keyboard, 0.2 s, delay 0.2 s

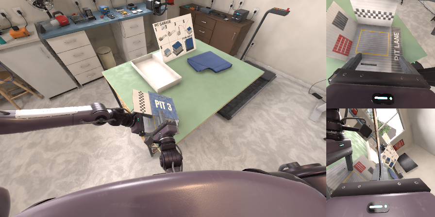R -13 451 297, -19 0 98, 55 -83 11, 2. L -65 581 301, 70 69 15, 21 0 -98, 110. Base. Camera 1450, 0 81 59, 100 0 0

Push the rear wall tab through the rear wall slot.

R> x2 L> a19 r11 w13
